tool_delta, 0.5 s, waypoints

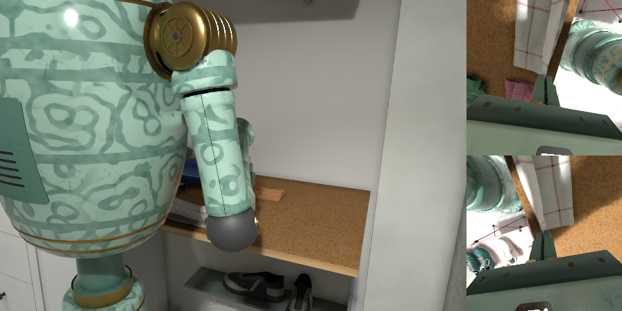R 17 368 840, 5 99 12, 42 -13 90, 2. L -196 360 932, 6 99 11, -43 12 -90, 2. Base. Camera 440, 0 25 97, 100 -1 0

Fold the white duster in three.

R499490509502500500501 L500509510499499500501 B500500500
